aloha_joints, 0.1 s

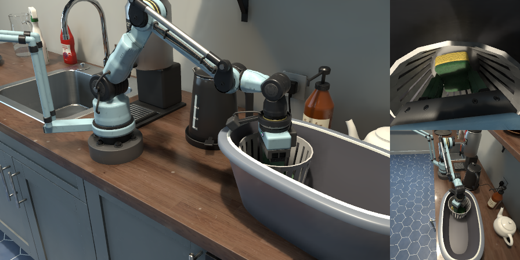R joints -51 38 117 1 88 -36, 297 381 81, 0 4 -100, -100 5 0, 54. Camera 1012 140 572, -89 8 -45, 10 100 -1
[-0.899, 0.657, 2.039, 0.025, 1.537, -0.626, 0.58]

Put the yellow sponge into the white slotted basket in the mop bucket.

[-0.900, 0.659, 2.041, 0.022, 1.540, -0.626, 0.86]
